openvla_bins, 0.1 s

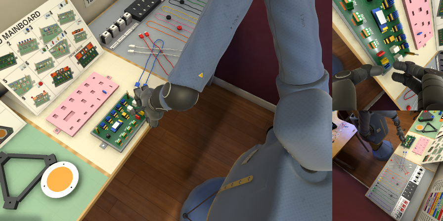R -84 -7 966, -30 11 95, -34 -94 0, 21, tips 0 -22 159, 15 21 160, -15 21 160. Base. Camera 1618, 3 -52 -85

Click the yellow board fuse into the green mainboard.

127 128 127 121 144 153 31 128 128 128 128 128 128 128 128 128 128 128 128
